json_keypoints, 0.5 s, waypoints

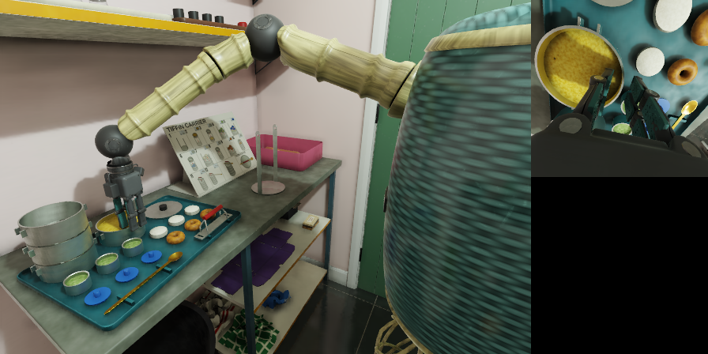R 851 51 70, 0 1 -100, -100 2 0, 30. Base. Camera 192 504 471, 42 -83 -37, -90 -44 -3
{"arm": {"points": [850.9, 50.2, 190.0, 876.2, 50.5, 70.0, 825.8, 51.4, 70.0]}, "base": [0.0, 0.0, 0.000]}

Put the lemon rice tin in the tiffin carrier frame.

{"arm": {"points": [850.3, 49.9, 182.1, 860.7, 50.5, 62.1, 840.3, 50.9, 62.1]}}
